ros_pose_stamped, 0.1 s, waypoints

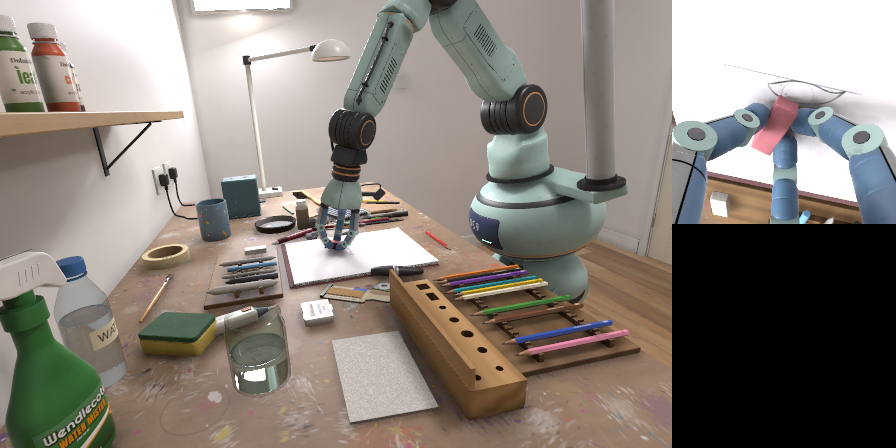R 468 121 32, 19 -10 -98, 33 94 -3, 15, tips 0 -20 150, 12 7 148, -10 7 148. Base. Camera 591 906 328, -15 -94 -30, -98 18 -7
pose: {position: {x: 0.4676, y: 0.1206, z: 0.0319}, orientation: {x: 0.167, y: 0.980, z: -0.035, w: 0.103}}
gripper: {position: 0.0148}
thumb: {thumb_x: 0.0000, thumb_y: -0.0200, thumb_z: 0.1500}
index: {index_x: 0.0116, index_y: 0.0069, index_z: 0.1482}
middle: {middle_x: -0.0104, middle_y: 0.0072, middle_z: 0.1477}
base: {forward: 0.0000, left: 0.0000, turn_left: 0.000}

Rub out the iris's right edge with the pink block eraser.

pose: {position: {x: 0.4610, y: 0.1221, z: 0.0319}, orientation: {x: 0.168, y: 0.979, z: -0.039, w: 0.108}}
gripper: {position: 0.0008}
thumb: {thumb_x: 0.0000, thumb_y: -0.0046, thumb_z: 0.1439}
index: {index_x: 0.0046, index_y: -0.0042, index_z: 0.1430}
middle: {middle_x: -0.0039, middle_y: -0.0041, middle_z: 0.1425}
base: {forward: -0.0006, left: 0.0003, turn_left: 0.000}
